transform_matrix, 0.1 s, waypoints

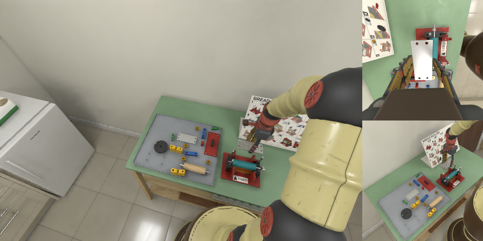R 466 -214 203, 0 1 -100, -95 31 1, 57. Base. Camera 49 183 975, 62 -4 -79, -6 -100 0
matrix: -0.310 -0.951 -0.003 0.466 -0.951 0.310 0.007 -0.214 -0.006 0.005 -1.000 0.203; gripper: 0.057
base: 0.000 0.000 0.000

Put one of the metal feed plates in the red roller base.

matrix: -0.295 -0.956 -0.005 0.467 -0.956 0.295 0.004 -0.214 -0.002 0.005 -1.000 0.192; gripper: 0.048
base: 0.000 -0.001 0.001
